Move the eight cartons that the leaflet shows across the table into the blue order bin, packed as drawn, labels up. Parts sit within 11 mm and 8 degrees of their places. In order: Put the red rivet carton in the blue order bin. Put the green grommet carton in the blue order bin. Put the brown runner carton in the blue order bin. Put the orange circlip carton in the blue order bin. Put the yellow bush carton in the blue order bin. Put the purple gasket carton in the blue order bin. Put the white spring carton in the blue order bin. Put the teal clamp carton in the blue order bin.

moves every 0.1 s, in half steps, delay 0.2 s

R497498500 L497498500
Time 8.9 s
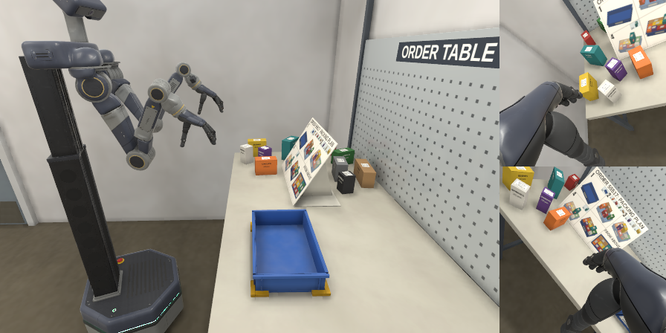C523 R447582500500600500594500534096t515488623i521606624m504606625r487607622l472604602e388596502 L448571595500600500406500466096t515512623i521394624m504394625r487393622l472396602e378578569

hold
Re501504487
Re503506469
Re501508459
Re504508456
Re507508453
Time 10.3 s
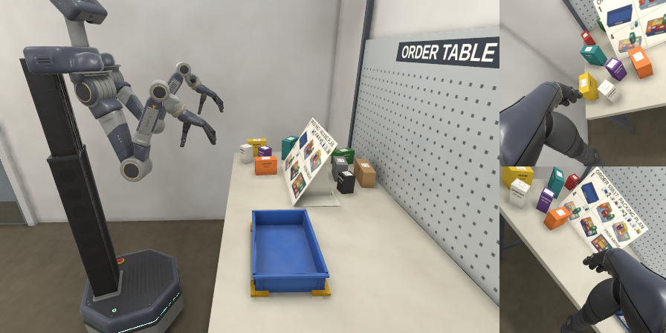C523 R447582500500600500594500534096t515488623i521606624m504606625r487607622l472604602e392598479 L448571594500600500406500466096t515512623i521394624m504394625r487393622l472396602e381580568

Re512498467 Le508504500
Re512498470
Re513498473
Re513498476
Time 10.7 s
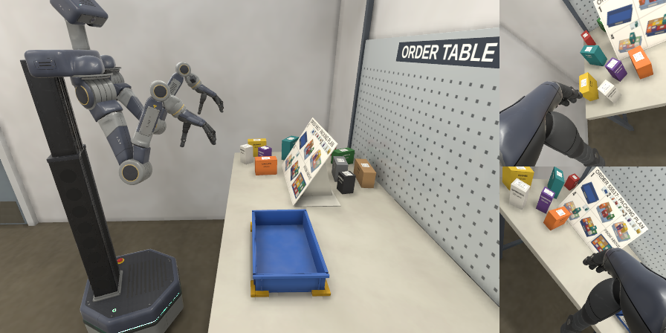C523 R447582500500600500594500534096t515488623i521606624m504606625r487607622l472604602e394598471 L448571594500600500406500466096t515512623i521394624m504394625r487393622l472396602e382581568

Re511498477
Re510498482
Re510498484
hold
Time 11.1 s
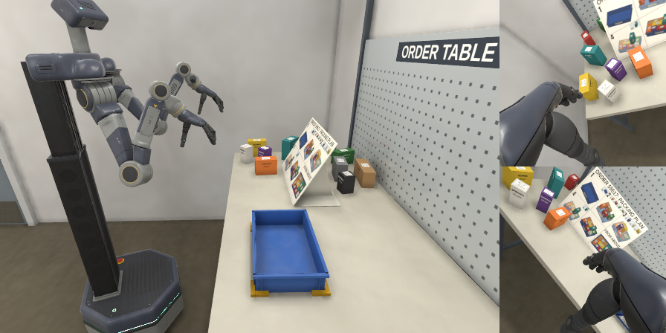C523 R447582500500600500594500534096t515488623i521606624m504606625r487607622l472604602e397598465 L448571594500600500406500466096t515512623i521394624m504394625r487393622l472396602e384581568

Re507498487
hold
hold
Re504498493
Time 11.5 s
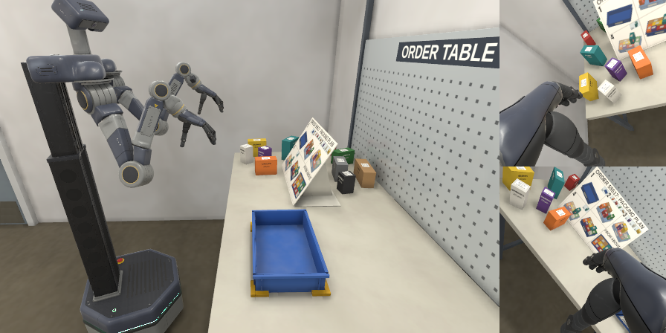C523 R447582500500600500594500534096t515488623i521606624m504606625r487607622l472604602e398597462 L448571594500600500406500466096t515512623i521394624m504394625r487393622l472396602e385582568

hold
hold
hold
hold
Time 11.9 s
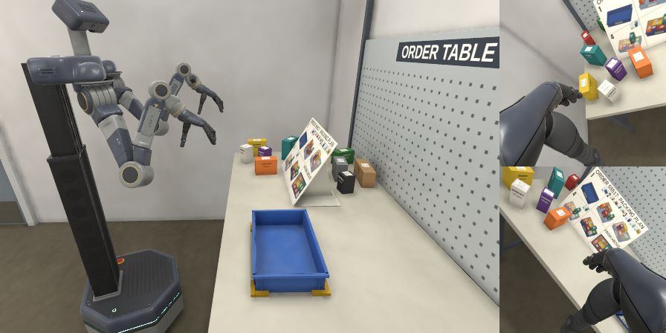C523 R447582500500600500594500534096t515488623i521606624m504606625r487607622l472604602e399597461 L448571594500600500406500466096t515512623i521394624m504394625r487393622l472396602e385582568

L497500503
L499498504500500497500
L503492508501502496500
L506484514500502494500e510498521
L509478520500504492500e513498532
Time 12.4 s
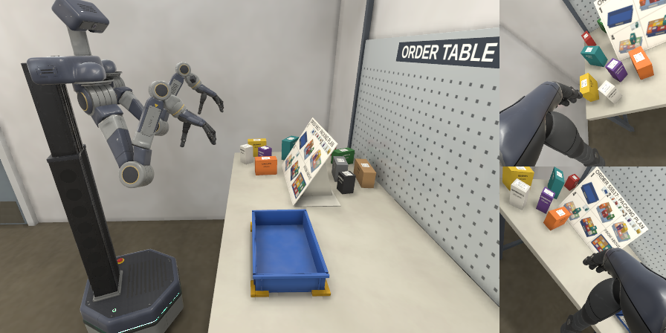C523 R447582500500600500594500534096t515488623i521606624m504606625r487607622l472604602e399597461 L449570595501600500406501466096t515512623i521394624m504394625r487393622l472396602e385582568

L512474525503506489500e513496538
L513468530504506487500e513494544
L513462535504508487500e516494552
L513460541506508486500e513492561
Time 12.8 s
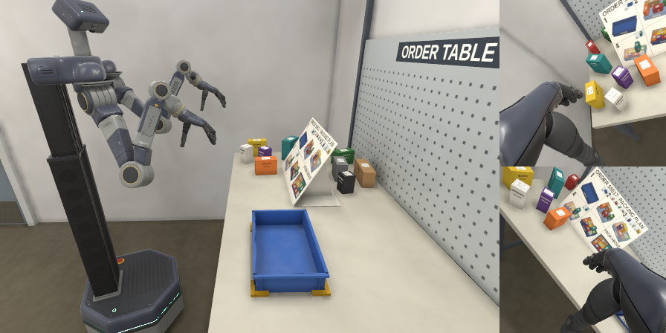C523 R447582500500600500594500534096t515488623i521606624m504606625r487607622l472604602e399597461 L452565600508600502405508470096t515512623i521394624m504394625r487393622l472396602e387582574

L512460545507510484500e509494568
L509460545508512486500e505494575
L503460548510512487500e501492582
L500462551510512487500e495490585
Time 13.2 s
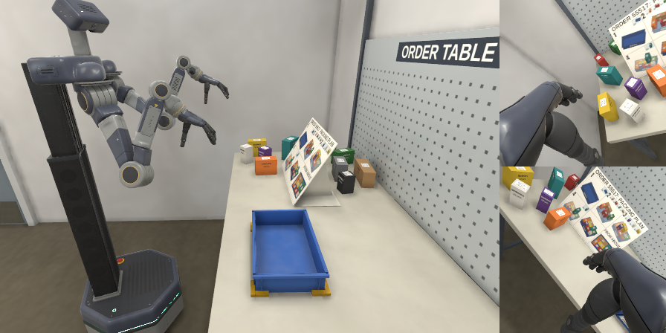C523 R447582500500600500594500534096t515488623i521606624m504606625r487607622l472604602e399597461 L456557609518598506405519477096t515512623i521394624m504394625r487393622l472396602e390580587

L496468552511512489500e487492591
L491476552513512493500e478490594
L485482552511514497500e470488594
L479492553508514500500e461486594
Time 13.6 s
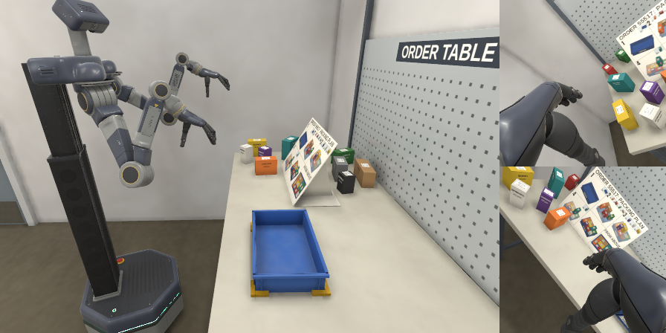C523 R447582500500600500594500534096t515488623i521606624m504606625r487607622l472604602e399597461 L457549620527595513405528488096t515512623i521394624m504394625r487393622l472396602e389578606

R497500500 L475502551509512503500e453488591
L469508551509512506500e446488584
L464516548506512508500e438486580
L458524548501510510500e431486573
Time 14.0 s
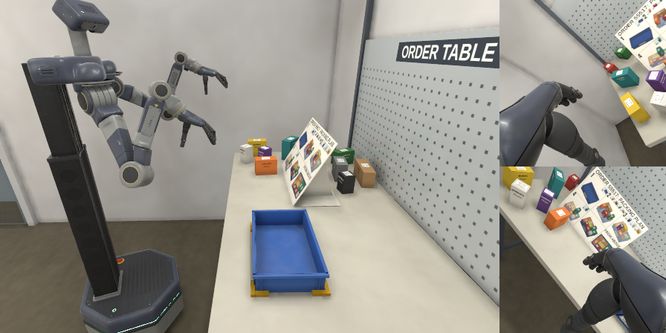C523 R447582500500600500594500534096t515488623i521606624m504606625r487607622l472604602e399597461 L452548632527595518404528500096t515512623i521394624m504394625r487393622l472396602e381575627

L454530547499508513500e427486566
L449534543497508514500e426486559
L448536539494506514500e425486550
L448536536492504514500e427488540
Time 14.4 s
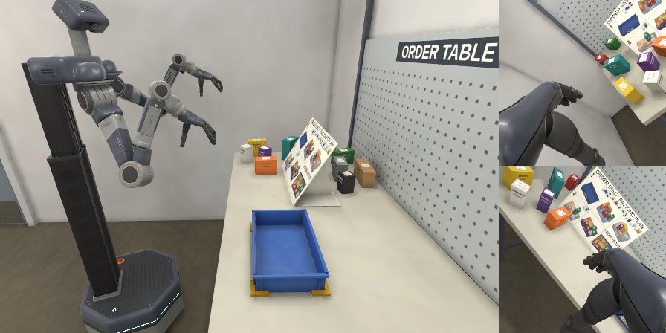C523 R447582500500600500594500534096t515488623i521606624m504606625r487607622l472604602e399597461 L443554642520596517402519508096t515512623i521394624m504394625r487393622l472396602e366572644

L447536532490504516500e431486533
L448534527489502514500e434488527
L449530523489500511500e438490520
L453526519490500510500e446490515
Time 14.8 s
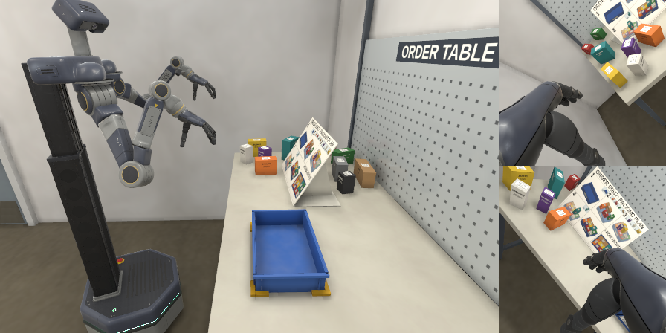C523 R447582500500600500594500534096t515488623i521606624m504606625r487607622l472604602e399597461 L431563650509599511401508510096t515512623i521394624m504394625r487393622l472396602e349569653

L461522514492500509500e453492510
L466518512490498507500e462492507
L473514507492498506500e472494506
L482510504e483496503
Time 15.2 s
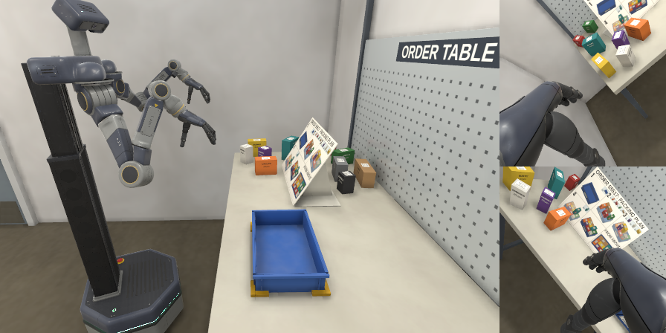C523 R447582500500600500594500534096t515488623i521606624m504606625r487607622l472604602e399597461 L421569654502600503400502510096t515512623i521394624m504394625r487393622l472396602e336567657

L490504501499500501500e490498501
hold
hold
hold
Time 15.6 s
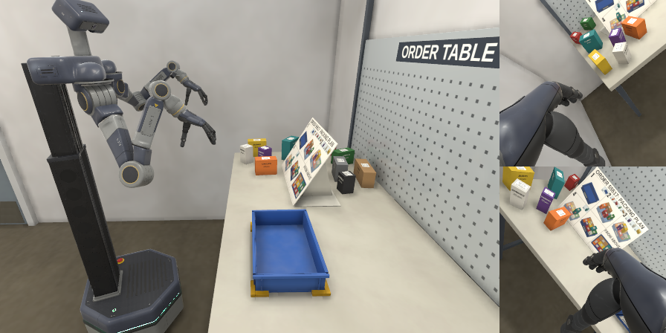C523 R447582500500600500594500534096t515488623i521606624m504606625r487607622l472604602e399597461 L418571655500600500400500509096t515512623i521394624m504394625r487393622l472396602e331566657

hold
hold
L496498496
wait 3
L499498499 B502500499
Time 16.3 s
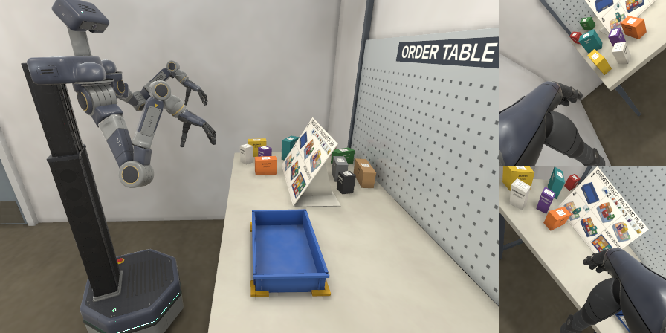C523 R447582500500600500594500534096t515488623i521606624m504606625r487607622l472604602e399597461 L418571654500600500400500509096t515512623i521394624m504394625r487393622l472396602e331566657

B506500496
B511500491
B517501487
B523501483
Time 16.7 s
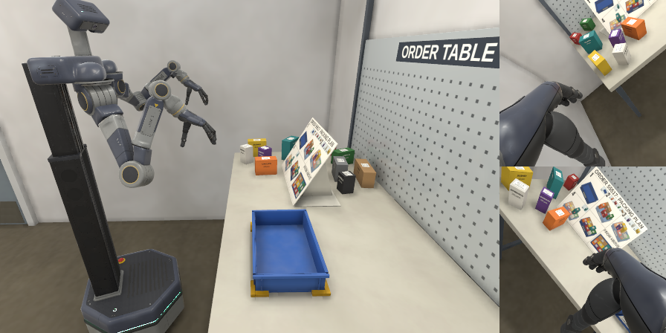C523 R448582500500600500594500533096t515488623i521606624m504606625r487607622l472604602e400597461 L420570654500600500400500510096t515512623i521394624m504394625r487393622l472396602e333566658

B529500480
L500500500 B534500476
B538501472
B542501469
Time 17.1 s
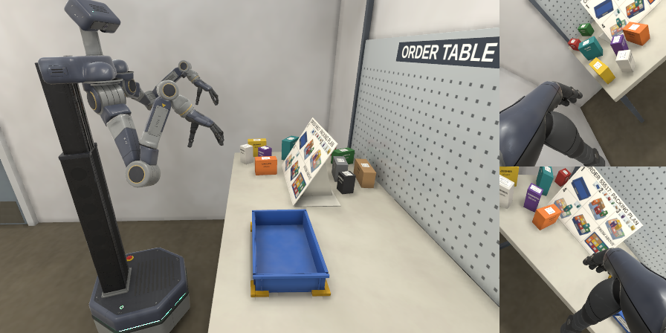C523 R457582497500600500596500528096t515488623i521606624m504606625r487607622l472604602e405597461 L437571653500600500401500515096t515512623i521394624m504394625r487393622l472396602e349566661

B546500467
B550500464
B553500461
B555500460
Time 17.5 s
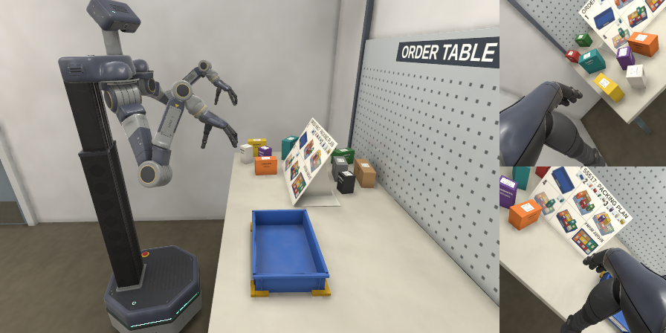C523 R471582491500600500598500518096t515488623i521606624m504606625r487607622l472604602e416597460 L467571648500600500403500525096t515512623i521394624m504394625r487393622l472396602e378566664

B557500459
B558500457
B559499457
B559499457
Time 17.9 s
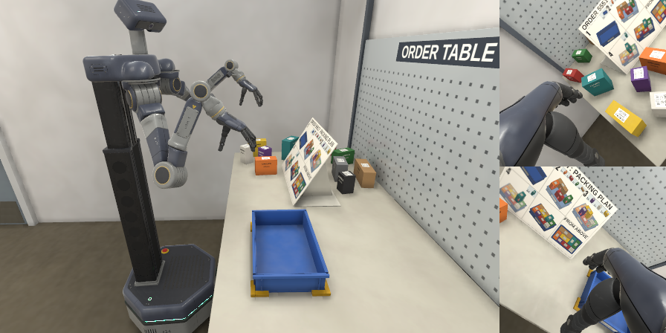C523 R489582481500600500600500506096t515488623i521606624m504606625r487607622l472604602e429597458 L505571637500600500407500537096t515512623i521394624m504394625r487393622l472396602e417566665

B559500457
B558500457
B557500459
B555500460
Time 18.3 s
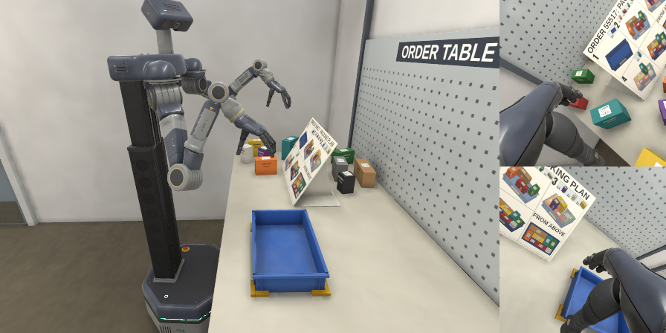C523 R505582468500600500600500492096t515488623i521606624m504606625r487607622l472604602e444597453 L542571621500600500413500549096t515512623i521394624m504394625r487393622l472396602e459566660

B552500462
B549500464
B546500467
B542500470
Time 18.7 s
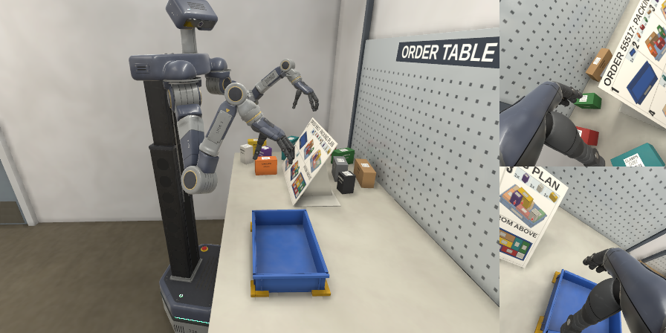C523 R519582455500600500598500480096t515488623i521606624m504606625r487607622l472604602e456597447 L574571602500600500420500560096t515512623i521394624m504394625r487393622l472396602e498566650

B537501473
B532501476
B527500480
B522500484
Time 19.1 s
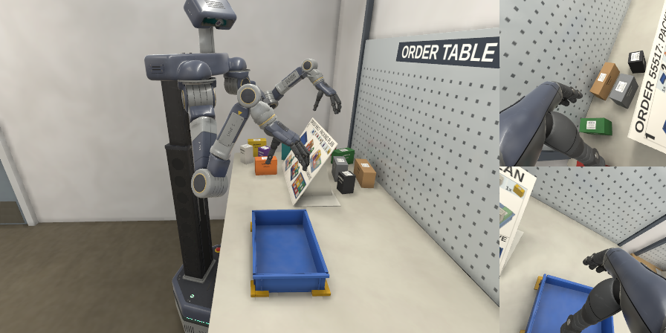C523 R528582443500600500596500471096t515488623i521606624m504606625r487607622l472604602e465597441 L597571585500600500425500567096t515512623i521394624m504394625r487393622l472396602e526566640

B517501488
B511501492
B505500496
hold
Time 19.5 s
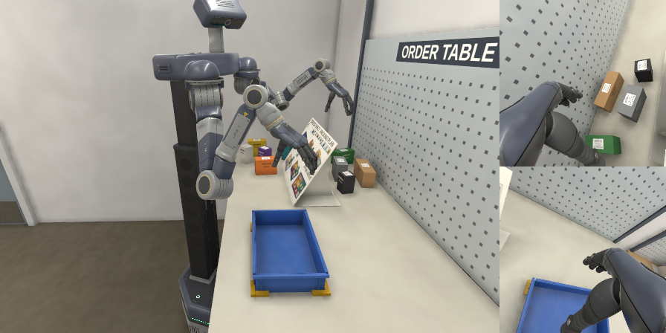C523 R532582437500600500594500467096t515488623i521606624m504606625r487607622l472604602e470597438 L607571575500600500429500570096t515512623i521394624m504394625r487393622l472396602e541566633

hold
hold
hold
hold
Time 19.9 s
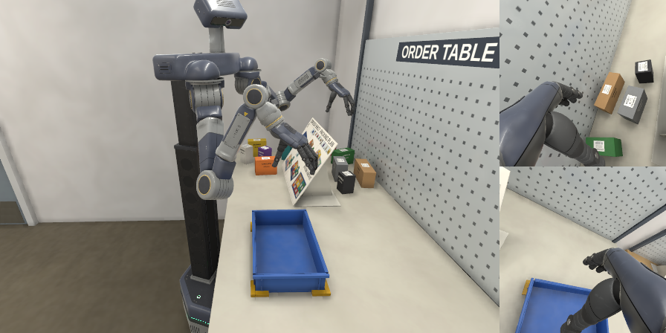C523 R532582437500600500594500466096t515488623i521606624m504606625r487607622l472604602e470597437 L607570575500600500429500570096t515512623i521394624m504394625r487393622l472396602e543566632

hold
hold
hold
hold
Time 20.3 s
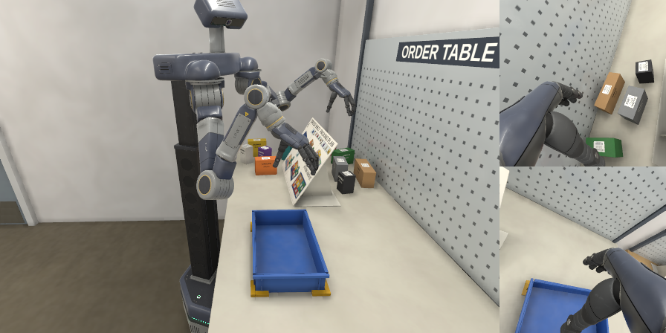C523 R533582437500600500594500466096t515488623i521606624m504606625r487607622l472604602e470597437 L608571575500600500429500570096t515512623i521394624m504394625r487393622l472396602e543566632

Li499500500m500510500r500504501
Li497500500m500534493r500524499l501512505
Li495500500m501554471r501557481l504543504
Li495500500m502547457r502558455l507562480
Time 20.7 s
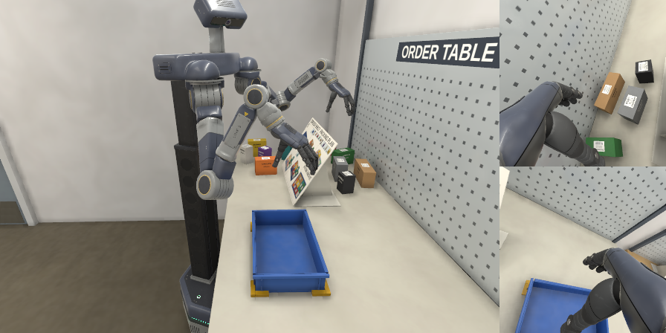C523 R532582437500600500594500466096t515488623i521606624m504606625r487607622l472604602e470597437 L608571575500600500429500570096t515512623i520394624m504401625r487397622l472396603e543566632

Lm502524463r503535451l505547456
Lr501509470l502519458
Lm500502493l500501480
Lm500500495r500500495l501499493
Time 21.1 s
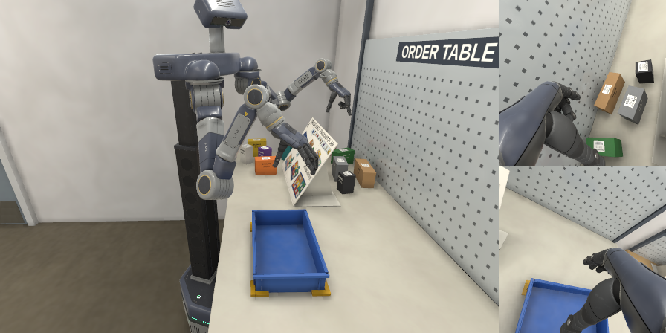C523 R532582437500600500594500466096t515488623i521606624m504606625r487607622l472604602e470597437 L608571575500600500429500570072t515512623i515395624m506456581r490460574l478462573e543566632

Lr500500498l500499497
Lr500500498l501500498
Lr500500498
hold
Lr500499499
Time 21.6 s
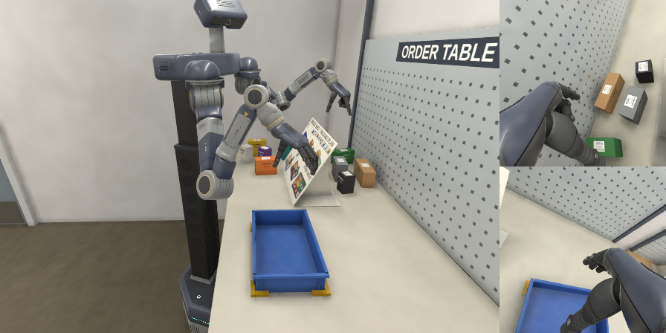C523 R532582437500600500594500466096t515488623i521606624m504606625r487607622l472604602e470597437 L608571575500600500429500570072t515512623i515395624m506456574r490461567l479461560e543566632

hold
Ri501500500r500489501l500498501
Ri502500500m501500500r500458494l502476507
Ri502500500m502500500r502437467l506446496
Rr503452448l507440467
Rl505464455
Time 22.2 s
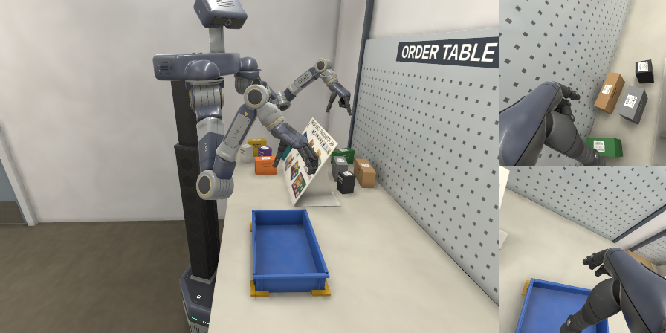C523 R532582437500600500594500466096t515488623i522605624m504606625r487588622l472596606e470597437 L608571575500600500429500570072t515512623i515395624m506456574r490460566l479461560e543566632

Rl501491467
Rl500501486
Rr500500498l500501496
Rr500501496l500501497
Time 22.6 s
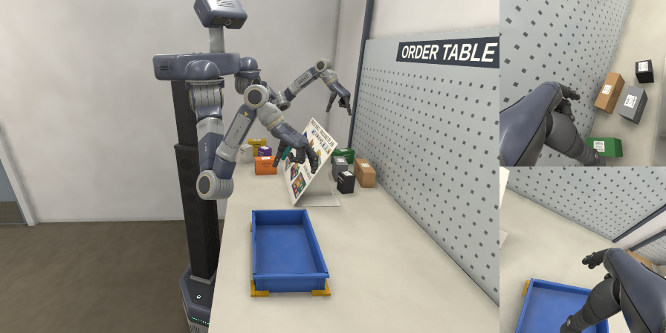C523 R532582437500600500594500466096t515488623i523606624m506606625r490540571l479538565e470597437 L608571575500600500429500570072t515512623i515395624m506456574r490460566l479461560e543566632

Rr500500498
Rr500500498
hold
hold
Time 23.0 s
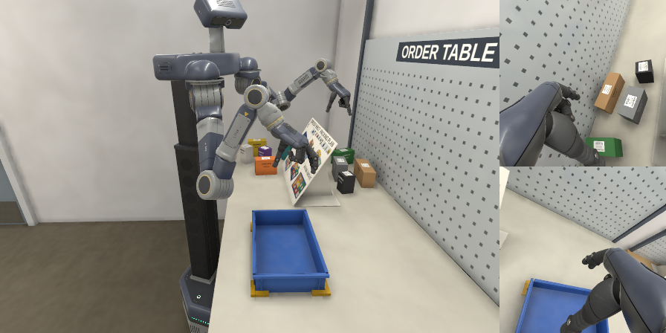C523 R532582437500600500594500466096t515488623i523606624m506606625r490540567l478539560e470597437 L608571575500600500429500570072t515512623i515395624m506456574r490460566l479461560e543566632

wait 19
R490494485500496500500e486492486 L499512516500504500500t500495502i500510502
R480488466500492500500e469484475 L500524531500506500500t500488502
R470484451500490500500e453476465 L499536547500510500500t500492501i500508501
R463480441500486500500e440468461 L501546559500514500500t500496500i500504500
R456476428500480500500e429458458 L501556571500518500500t500497500
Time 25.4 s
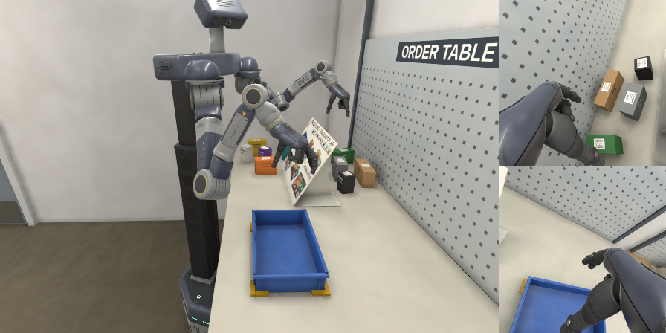C523 R531581433500600500595500469096t515488623i523606624m506606625r490540567l478539560e467595434 L608573578500600500430500572062t515506625i515403625m506456574r490460566l479461560e541568633

R453472420500478500500e419448460 L502560578500522500500i500503500l500499499
R453472417501478499500e416438463 L503562579500522500500t500490501i500510501m500500498r500500498l500500498
R453472417501476499500e432442472 L503564579500522500500t500499500i500502500m500501500r500500499l500499500
R451472416500476500500e460454478 L503566579501524499500i500496499m500500501r500500501l500500501
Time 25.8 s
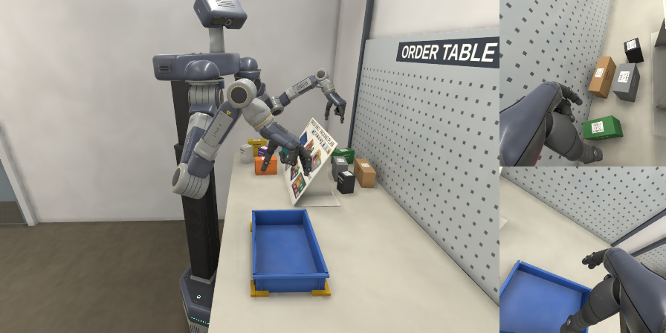C523 R522576418499600500598501483096t515488623i523606624m506606625r490540567l478539560e452586425 L609586593500600500441500581054t515500625i515407625m506456574r490460566l479461560e533574635

R453472417499476499500e479456479 L503568576501524499500i500494499r500500501l500500501
R454472418499476499500e472446478 L502572572500522500500i500497500
R454472421500478500500e474442478 L502572566500520500500
R458476431500484500500e489452480 L502566552501516499500
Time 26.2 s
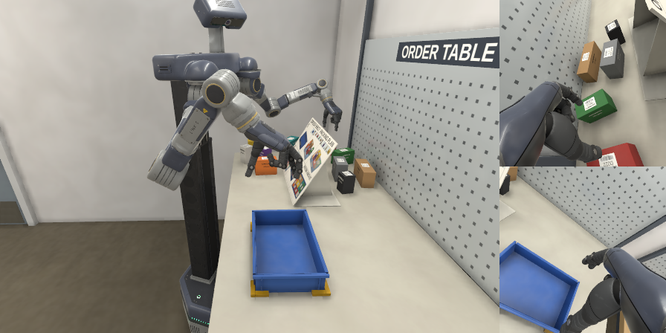C523 R512569399500600500600500501096t515488623i523606624m506606625r490540567l478539560e441575420 L610601611500600500456500590052t515499625i515408625m506456574r490460566l479461560e530575635

R467482445500486500500 L500556537501512499500
R476486459499490501500 L500544523501508499500
R483490472497494500500 L500532511
R490494487 L499518504
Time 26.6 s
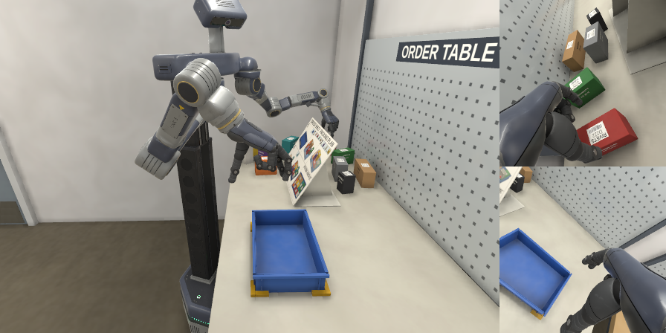C523 R503564384500600501599499515096t515488623i523606624m506606625r490540567l478539560e437564415 L610616622500600499468501595053t515499625i515407626m506456574r490460566l479461560e532575635

R494498497
hold
hold
hold
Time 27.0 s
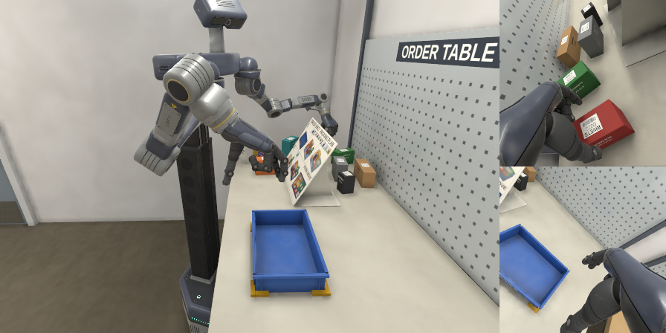C523 R501563380500600500598500518096t515488623i523606624m506606625r490540567l478539560e438561414 L611620624500600500469500595053t515499625i515407626m506456574r490460566l479461560e532576634

hold
hold
R497498503
hold
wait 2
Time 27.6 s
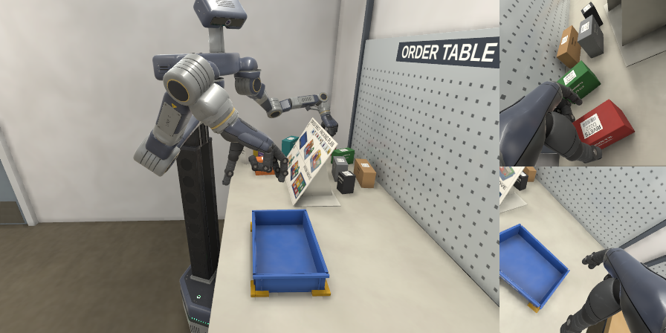C523 R501563380500600500598500518096t515488623i523606624m506606625r490540567l478539560e438561414 L611620624500600500469500595053t515499625i515407626m506456574r490460566l478461560e532576634

L499510501t500494500i500508500
L499522504500502503500t500490500i500511500
L500526503t500490500i500511500
L500524503500500500500t500491500i500511500
L499518501t500491500i500505500
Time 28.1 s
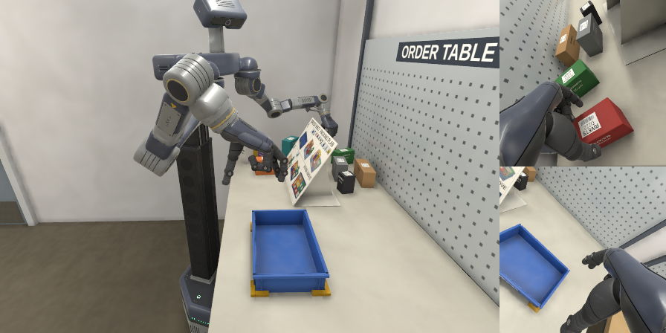C523 R501563380500600500598500518096t515488623i523606624m506606625r490540567l478539560e438561414 L611623624500600500470500595044t515494625i515414626m506456574r490460566l479461560e533576633

L497510500t500496500i500501500
L499508501i501507499m500500499r500500499l500500499
L499508501t501491499i502515498m500500497r500500497l501500497
Lt501482497i502523496
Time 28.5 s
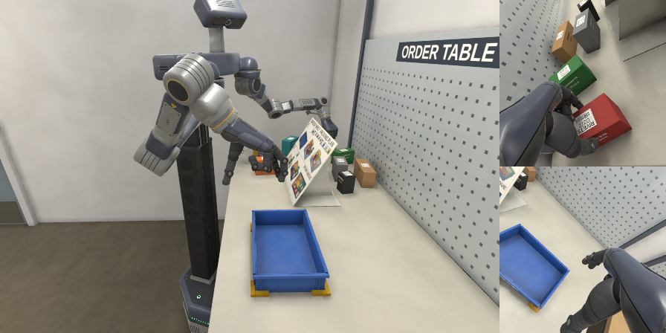C523 R501563380500600500598500518096t515488623i523606624m506606625r490540567l478539560e438561414 L611627624499600500470500595033t515486625i515420626m506456574r490460566l478461560e533577632

L497498503i502521496m500500497r500500497l501499497
L497484503t501478496i502524495m500500497r500500497
L497466503m500500497r500500497l500500498
L499442501i502522495m500500497r500500497l500500498
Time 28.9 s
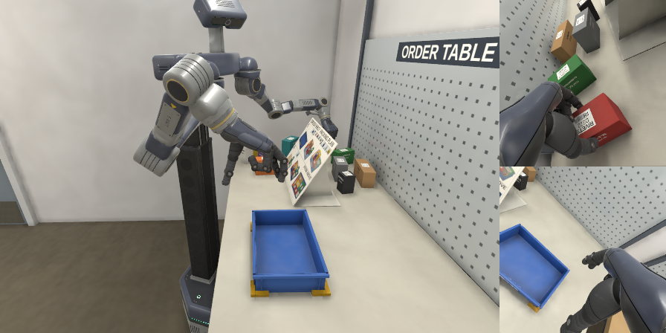C523 R501563380500600500598500518096t515488623i523606624m506606625r490540567l478539560e438561414 L611627624499600500470500595031t515485625i515423625m506456571r490460563l479460557e533577632

L497420500i503522495m500500497l500500498e502472518
L499404499m500500497r500499497l500499498e504464521
L499396499e511460517
L499400499m500500497l500499498e510462513
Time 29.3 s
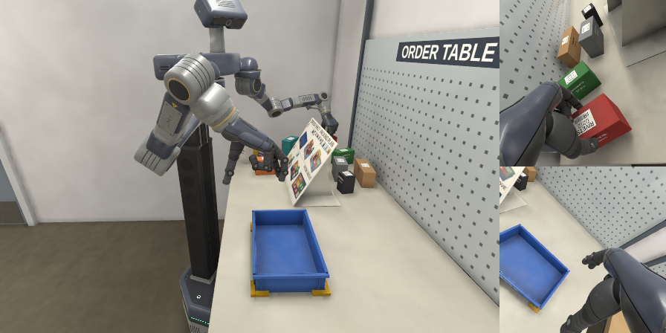C523 R501563380500600500598500518096t515488623i523606624m506606625r490540567l478539560e438561414 L611616624500600500469500595031t515486625i514424625m506456567r490460559l479460554e533574634

L497414500r500499499e511464511
L497432500e513470507
L497450500e510476504
L499472499m500499499r499499499
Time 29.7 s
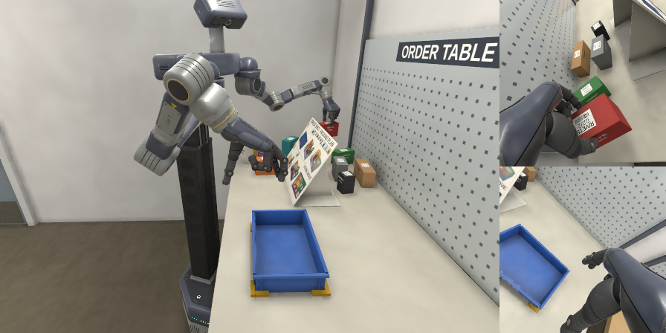C523 R501563380500600500598500518096t515488623i523606624m506606625r490540567l478539560e438561415 L611596624500600500469500595031t515486625i515424625m506456564r490459557l478459552e535566638

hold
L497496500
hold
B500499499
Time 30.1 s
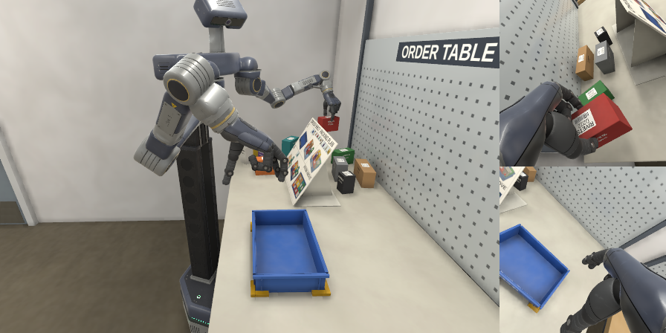C523 R501563380500600500598500518096t515488623i523606624m506606625r490540567l478539560e438561415 L611590624499600500470500595032t515486625i515424625m506455563r490458556l478459551e536563639

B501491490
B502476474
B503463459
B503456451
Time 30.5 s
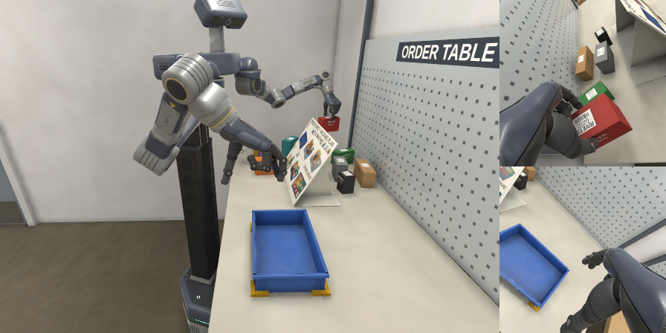C523 R499562379500600499599500517096t515488623i523606624m506606625r490540567l478539560e436561413 L612590622499600499471500596032t515486625i515424625m506455562r490458556l478459551e537563636

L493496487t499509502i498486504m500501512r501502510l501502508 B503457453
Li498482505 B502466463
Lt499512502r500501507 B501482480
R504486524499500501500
